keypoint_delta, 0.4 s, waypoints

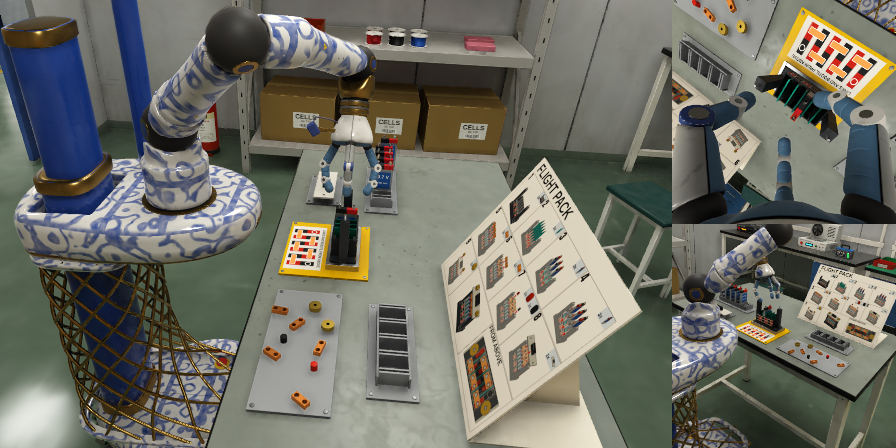R 45 503 950, -4 91 -40, 8 40 91, 74, tips 0 -44 147, 39 23 147, -39 23 147. Base. Camera 658, 2 53 85, 100 -4 0

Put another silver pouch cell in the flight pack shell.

R500500501500500499500500499t500500500i501501500m500500500 B501530500
